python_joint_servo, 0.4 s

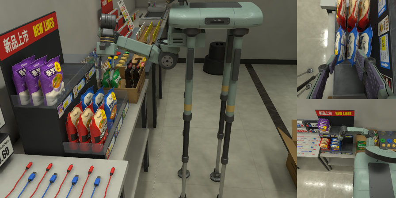R joints 3 106 -59 105 -75 93 18, 492 417 1072, 4 39 -92, 100 1 5, 46. Torso joints 600. Base. Camera 122 1597 1568, 13 -88 -46, -99 -13 -3
arm.servo_j([0.059, 1.848, -1.024, 1.825, -1.310, 1.632, 0.308])
arm.gripper.move(0.046)
torso.move(0.600)
base.move(0.000, 0.000, 0.000)

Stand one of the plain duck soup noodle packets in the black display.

arm.servo_j([0.311, 1.762, -0.882, 1.989, -1.220, 1.691, 0.248])
